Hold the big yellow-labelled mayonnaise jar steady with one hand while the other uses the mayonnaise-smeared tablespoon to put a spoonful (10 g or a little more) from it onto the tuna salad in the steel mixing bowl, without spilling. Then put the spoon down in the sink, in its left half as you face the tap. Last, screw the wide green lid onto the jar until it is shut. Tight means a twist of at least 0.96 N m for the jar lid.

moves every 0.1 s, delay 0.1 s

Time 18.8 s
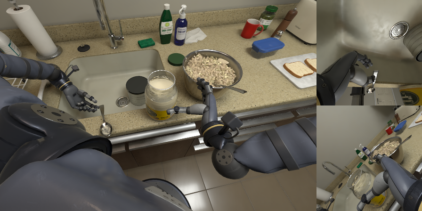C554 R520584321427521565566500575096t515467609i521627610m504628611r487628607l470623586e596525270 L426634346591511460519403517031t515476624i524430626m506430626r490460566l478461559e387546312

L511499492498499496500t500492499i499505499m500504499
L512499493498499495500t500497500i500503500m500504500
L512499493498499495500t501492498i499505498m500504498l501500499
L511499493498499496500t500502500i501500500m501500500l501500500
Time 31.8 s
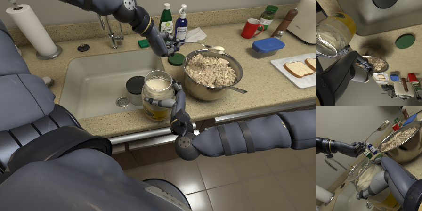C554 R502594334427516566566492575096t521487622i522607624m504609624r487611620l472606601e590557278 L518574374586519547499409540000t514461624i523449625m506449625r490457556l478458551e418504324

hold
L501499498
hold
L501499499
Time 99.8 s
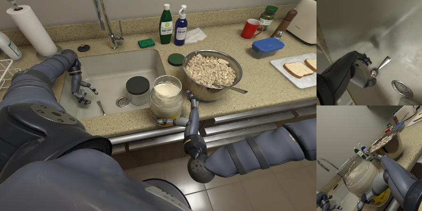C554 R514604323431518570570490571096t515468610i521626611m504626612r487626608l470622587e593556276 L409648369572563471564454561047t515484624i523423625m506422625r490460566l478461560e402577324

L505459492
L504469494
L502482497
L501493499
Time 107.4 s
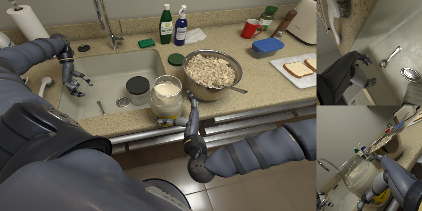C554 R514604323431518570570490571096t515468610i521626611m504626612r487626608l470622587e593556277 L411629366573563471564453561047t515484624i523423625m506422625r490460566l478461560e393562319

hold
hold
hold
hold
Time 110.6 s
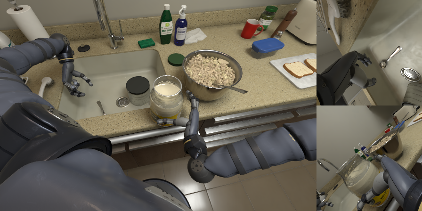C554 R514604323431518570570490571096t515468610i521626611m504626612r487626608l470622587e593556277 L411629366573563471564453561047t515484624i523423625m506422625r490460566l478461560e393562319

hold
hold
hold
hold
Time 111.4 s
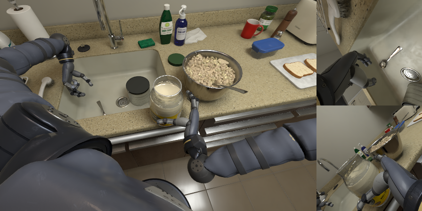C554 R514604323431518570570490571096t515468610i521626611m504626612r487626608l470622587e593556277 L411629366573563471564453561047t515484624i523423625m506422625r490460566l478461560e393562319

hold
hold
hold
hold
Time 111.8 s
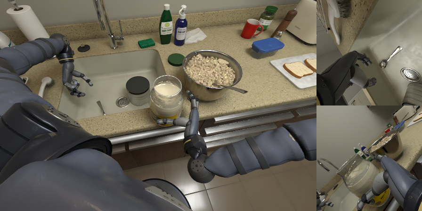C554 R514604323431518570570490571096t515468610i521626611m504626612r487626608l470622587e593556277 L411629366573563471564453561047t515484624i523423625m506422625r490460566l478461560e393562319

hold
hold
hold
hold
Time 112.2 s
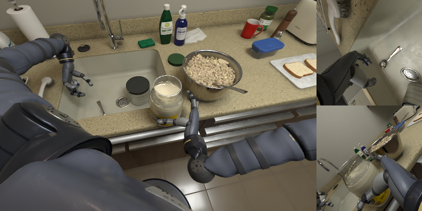C554 R514604323431518570570490571096t515468610i521626611m504626612r487626608l470622587e593556277 L411629366573563471564453561047t515484624i523423625m506422625r490460566l478461560e393562319

hold
hold
hold
hold
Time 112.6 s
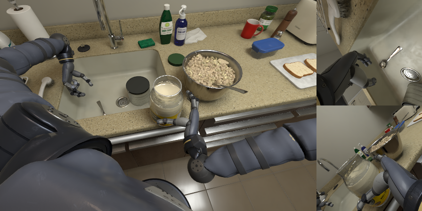C554 R514604323431518570570490571096t515468610i521626611m504626612r487626608l470622587e593556277 L411629366573563471564453561047t515484624i523423625m506422625r490460566l478461560e393562319

hold
hold
hold
hold
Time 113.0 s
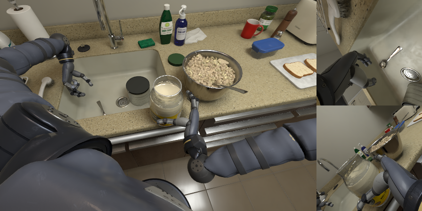C554 R514604323431518570570490571096t515468610i521626611m504626612r487626608l470622587e593556277 L411629366573563471564453561047t515484624i523423625m506422625r490460566l478461560e393562319

hold
hold
hold
hold
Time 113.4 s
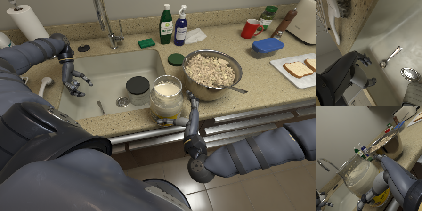C554 R514604323431518570570490571096t515468610i521626611m504626612r487626608l470622587e593556277 L411629366573563471564453561047t515484624i523423625m506422625r490460566l478461560e393562319

hold
hold
hold
hold
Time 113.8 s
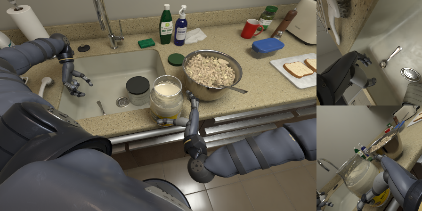C554 R514604323431518570570490571096t515468610i521626611m504626612r487626608l470622587e593556277 L411629366573563471564453561047t515484624i523423625m506422625r490460566l478461560e393562319

hold
hold
hold
hold
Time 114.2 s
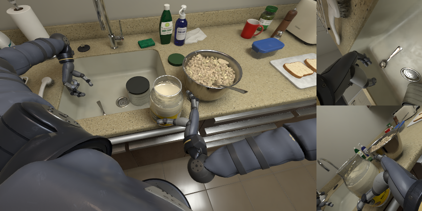C554 R514604323431518570570490571096t515468610i521626611m504626612r487626608l470622587e593556277 L411629366573563471564453561047t515484624i523423625m506422625r490460566l478461560e393562319

hold
hold
hold
hold
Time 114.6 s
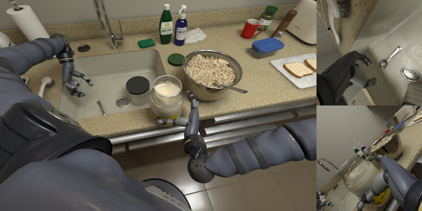C554 R514604323431518570570490571096t515468610i521626611m504626612r487626608l470622587e593556277 L411629366573563471564453561047t515484624i523423625m506422625r490460566l478461560e393562319

hold
hold
hold
hold
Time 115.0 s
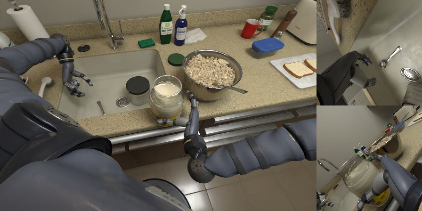C554 R514604323431518570570490571096t515468610i521626611m504626612r487626608l470622587e593556277 L411629366573563471564453561047t515484624i523423625m506422625r490460566l478461560e393562319

hold
hold
hold
hold
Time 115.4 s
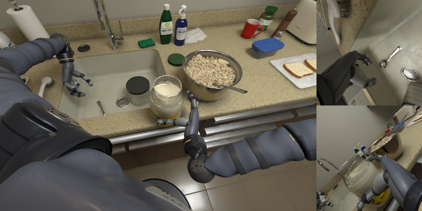C554 R514604323431518570570490571096t515468610i521626611m504626612r487626608l470622587e593556277 L411629366573563471564453561047t515484624i523423625m506422625r490460566l478461560e393562319

hold
hold
hold
hold
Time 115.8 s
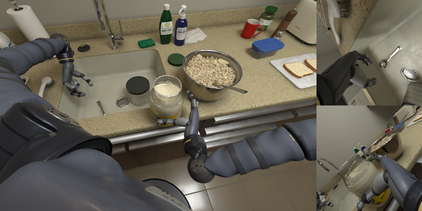C554 R514604323431518570570490571096t515468610i521626611m504626612r487626608l470622587e593556277 L411629366573563471564453561047t515484624i523423625m506422625r490460566l478461560e393562319

hold
hold
hold
hold
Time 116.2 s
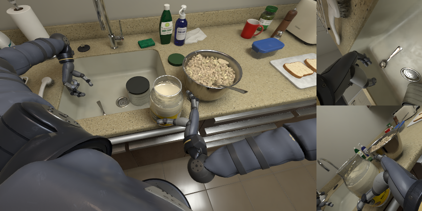C554 R514604323431518570570490571096t515468610i521626611m504626612r487626608l470622587e593556277 L411629366573563471564453561047t515484624i523423625m506422625r490460566l478461560e393562319

hold
hold
hold
hold
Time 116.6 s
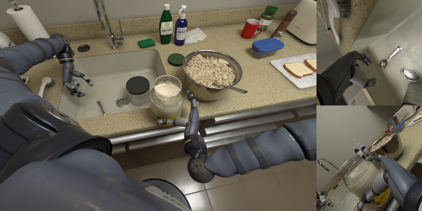C554 R514604323431518570570490571096t515468610i521626611m504626612r487626608l470622587e593556277 L411629366573563471564453561047t515484624i523423625m506422625r490460566l478461560e393562319

hold
hold
hold
hold
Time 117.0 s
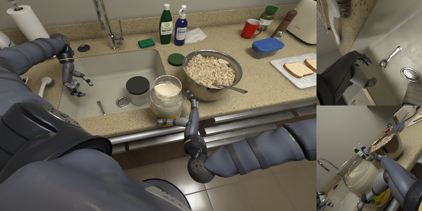C554 R514604323431518570570490571096t515468610i521626611m504626612r487626608l470622587e593556277 L411629366573563471564453561047t515484624i523423625m506422625r490460566l478461560e393562319

hold
hold
hold
hold
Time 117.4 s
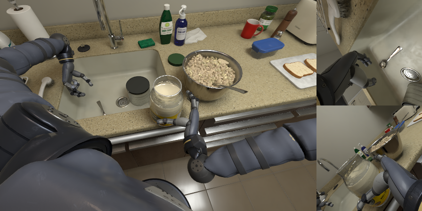C554 R514604323431518570570490571096t515468610i521626611m504626612r487626608l470622587e593556277 L411629366573563471564453561047t515484624i523423625m506422625r490460566l478461560e393562319

hold
hold
hold
hold
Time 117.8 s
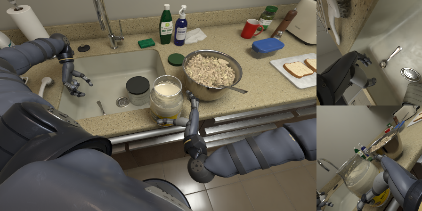C554 R514604323431518570570490571096t515468610i521626611m504626612r487626608l470622587e593556277 L411629366573563471564453561047t515484624i523423625m506422625r490460566l478461560e393562319

hold
hold
hold
hold
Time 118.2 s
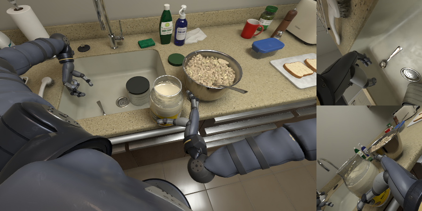C554 R514604323431518570570490571096t515468610i521626611m504626612r487626608l470622587e593556277 L411629366573563471564453561047t515484624i523423625m506422625r490460566l478461560e393562319

hold
hold
hold
hold
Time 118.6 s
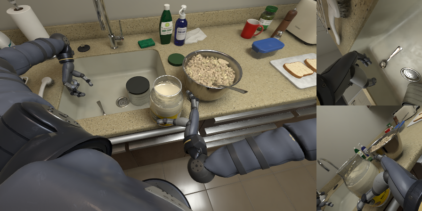C554 R514604323431518570570490571096t515468610i521626611m504626612r487626608l470622587e593556277 L411629366573563471564453561047t515484624i523423625m506422625r490460566l478461560e393562319

Lt500501500i500497500
Lt500512501i500485499m500492500r500500503
Lt500529498i499470495m500479498r499493526l501502511
Lt500542489i498460488m499462491r496460547l497483539
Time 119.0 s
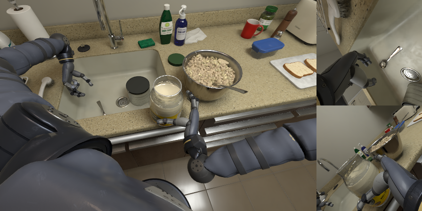C554 R514604323431518570570490571096t515468610i521626611m504626612r487626608l470622587e593556277 L411629366573563471564453561052t515487625i523419625m506421625r490460566l478461560e393562319

Lt499537485i498465485m498457484r495421538l493442541
Lt498525484m498470486r496419514l489416514
Lt500512489i499488491m499484490r500446493l492430487
Lr503479491l498469483
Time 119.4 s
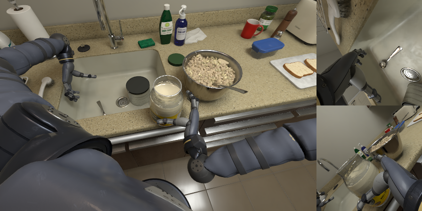C554 R514604323431518570570490571096t515468610i521626611m504626612r487626608l470622587e593556277 L411629366573562471564453561096t514531612i522376611m504375612r485392614l472410606e393562319

Lm500497498r503492495l501492492
Lt501501499l501496495
hold
hold
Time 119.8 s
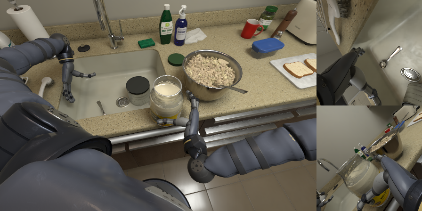C554 R514604323431518570570490571096t515468610i521626611m504626612r487626608l470622587e593556277 L411629366573563471564453561096t515536606i521370607m504370608r488370605l470377586e393562319

hold
L504496498498496501500t500498502i500502502m500503502r500503502l501503503e499493500
L508493496496492502500t500491508i500511509m500511509r500511509l503510510
L511489494495487503500t500488510i500512510m500512510r500512510l502510510
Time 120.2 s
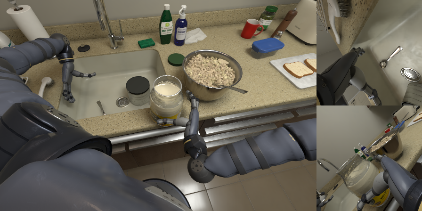C554 R514603323431518570570490571096t515468610i521626611m504626612r487626608l470622587e593556276 L412629366573563472563454563096t515536606i521371607m504370608r488369604l470376584e393561319

L514486492493484503500i500511509m500512509r500511509l501507508
L515485492492482503500t500492505i500504503m500505503r500505504
L516485492492482504500t500495503i500505503m500505503r500505503l500503503
L516485492492482504500t500496502r500504502l500503503
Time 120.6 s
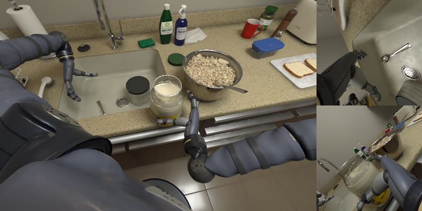C554 R514603323431518570570490571096t515468610i521626611m504626612r487626608l470622587e593556277 L418623364575564483549464579096t515524616i521383617m504383619r488382615l471385594e391554317

L516485492492482503500t500499501i500502501m500501500
L516485493492482503500t500494501i500508503m500504501
L517485493492483504500t500503499i500501501m500501501
L518486494492483504500t500497501i500501500m500500501
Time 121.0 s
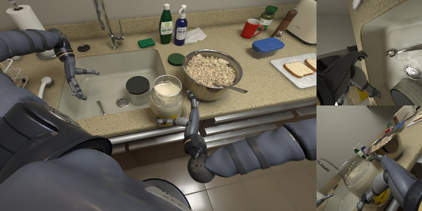C554 R514603323431517570570490571096t515468610i521626611m504626612r487626608l470622587e593556277 L424617361574567496527476593096t515520619i521387619m504386620r488386617l471388597e389545315

L519487497493482503500t500485504i500505502m500503501
L521490501493482503500t500497501i501500500m500501500
L523492505492482504500t500504499i500498500m500499500
L525493508492482504500
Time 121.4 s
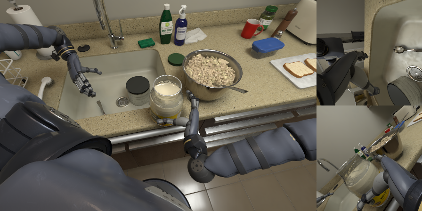C554 R514603323431517570570490571096t515468610i521626611m504626612r487626608l470622587e593556277 L433612360570571507502488599096t515510622i521392621m504389621r488386617l471389597e389538314

L526494509492483503500
L526494509492483503500
L526494509493482503500
L526494510493482504500
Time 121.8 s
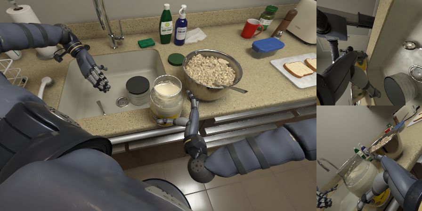C554 R514603323431518570570490571096t515468610i521626611m504626612r487626608l470622587e593556276 L443610364562577515477500597096t515520619i521387620m504386621r488386617l471389597e389539314

L526494510492482504500
L526494510492482504500
L526494510493482503500
L526494510493482503500
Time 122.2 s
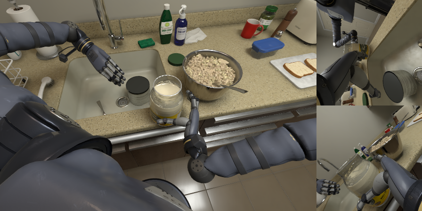C554 R514603323431518570570490571096t515468610i521626611m504626612r487626608l470622587e593556277 L454607369552582522451508587096t515520619i521387620m504386621r488386617l471389597e389542315

L527494509492482504500
L527494510492482504500
L527494511493482504500
L527494511493482504500
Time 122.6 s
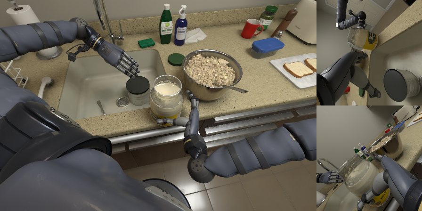C554 R514603323431518570570490571096t515468610i521626611m504626612r487626608l470622587e593556277 L465605373541588525430513570096t515520619i521387620m504386621r488386617l471389597e390548317

L527494512492482503500
L529494515492482503500
L532495519492482504500
L535496523493481504500
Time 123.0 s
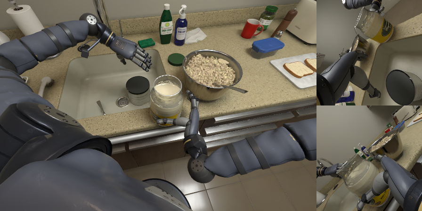C554 R514603323431518570570490571096t515468610i521626611m504626612r487626608l470622587e593556277 L477603379530593524413516547096t515520619i521387620m504386621r488386617l471389597e394562321

L536496525493481504500
L538496528493482504500
L539496531492482504500
L540497533492482504500
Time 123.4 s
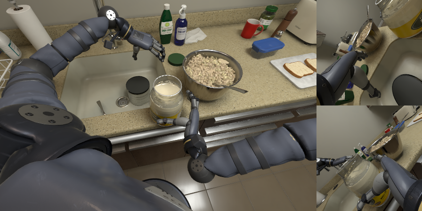C554 R514603323431518570570490571096t515468610i521626611m504626612r487626608l470622587e593556277 L492601389518596520403514520096t515520619i521387620m504386621r488386617l471389597e409574331

L540497534493482504500
L540497534493482504500
L540497533493481504500
L540498534493481504500
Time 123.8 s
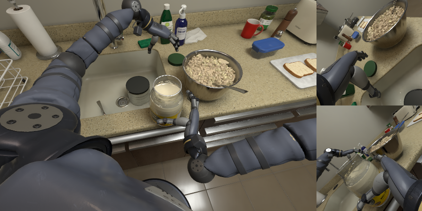C554 R514603323431518570570490571096t515468610i521626611m504626612r487626608l470622587e593556276 L509600404508599511401509493096t515520619i521387620m504386621r488386617l471389597e431575342

L538498533493482503500
L531499527494486503500
L522500520496490502500
L510501510499494501500
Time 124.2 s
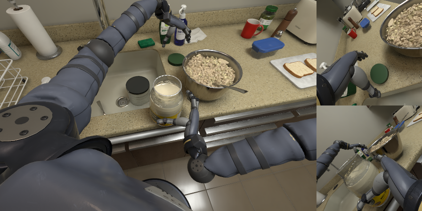C554 R514603323431518570570490571096t515468610i521626611m504626612r487626608l470622587e593556276 L524598416501600501405502468096t515520619i521387620m504386621r488386617l471389597e455568348

L502501503
hold
L498501500500500500500
hold
